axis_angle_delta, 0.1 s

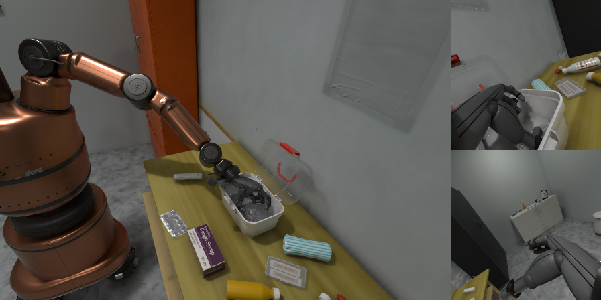R 504 2 360, 62 73 -29, 74 -66 -11, 81, tips 13 -10 103, 18 89 104, 3 90 105, -11 90 102. L 595 651 68, 53 0 -85, -48 -83 -30, 37, tips 12 -5 96, 13 -73 97, 5 -37 60, -8 -34 53. Camera 985 345 589, -75 38 -54, 43 90 3

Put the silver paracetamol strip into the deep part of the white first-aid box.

right position: 0.0 0.0 0.0
left gripper: 3.8; thumb: 0.0 0.0 0.0; index: 0.0 -0.1 0.0; middle: 0.0 0.0 0.1; ring: 0.0 0.0 0.2
